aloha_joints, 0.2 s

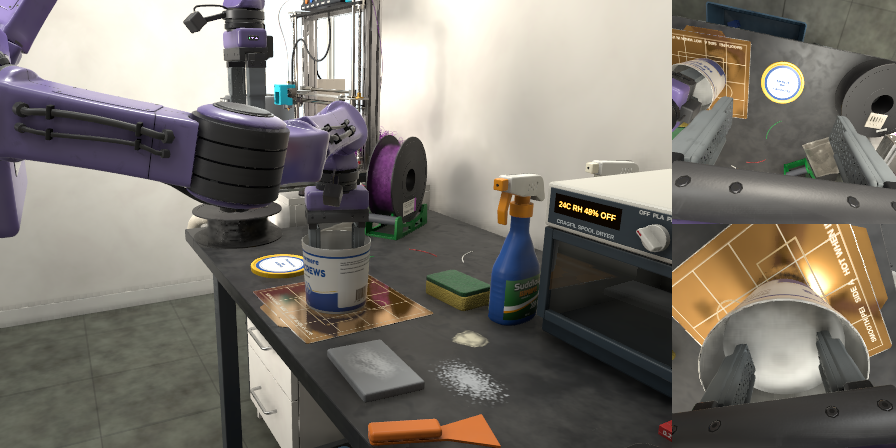R joints 77 28 97 81 44 108 127, 561 -109 68, 0 0 -100, -95 32 0, 57. L joints 151 12 40 93 -3 -87 67, 482 83 309, 0 0 -100, 0 100 0, 94. Torso joints 688. Camera 179 -894 369, 42 87 -26, 90 -44 0
[2.643, 0.217, 0.696, 1.619, -0.047, -1.522, 1.170, 1.00, 1.337, 0.488, 1.697, 1.413, 0.763, 1.883, 2.209, 0.60, 0.688]

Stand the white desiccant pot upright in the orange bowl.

[2.643, 0.217, 0.696, 1.618, -0.047, -1.522, 1.170, 1.00, 1.337, 0.488, 1.697, 1.412, 0.763, 1.882, 2.209, 0.76, 0.688]
